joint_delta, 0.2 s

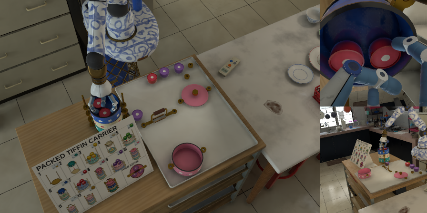R joints 34 24 0 111 5 32 -14, 464 -261 164, 21 -9 -97, 89 -39 23, 53, tips 0 28 102, 34 18 147, -33 18 147. Torso joints 581. Base. Camera 1308 -420 1419, -49 25 -84, 46 89 -1

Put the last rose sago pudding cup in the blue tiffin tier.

R530453522513507538431501t500500500i501501499m500500500 B500500500
